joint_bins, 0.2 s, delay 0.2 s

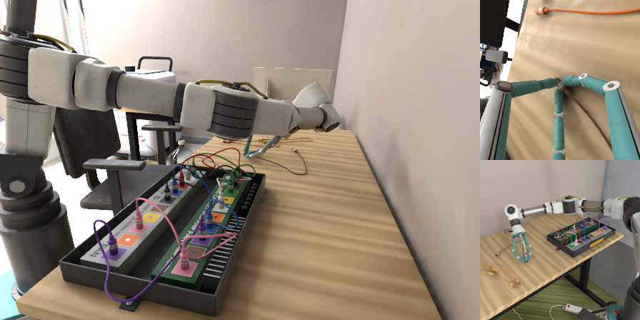R joints 94 31 -86 50 -53 94 -107, 656 -74 13, -39 59 -71, 40 -58 -71, 11, tips 0 -11 199, 12 4 199, -11 4 200. Torso joints 152. Base. Camera 187 -887 346, 44 82 -36, 89 -46 2

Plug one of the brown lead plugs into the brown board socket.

130 129 129 130 128 129 130 0 128 130 127 125 126 127 132 126 127 128 128 128 128
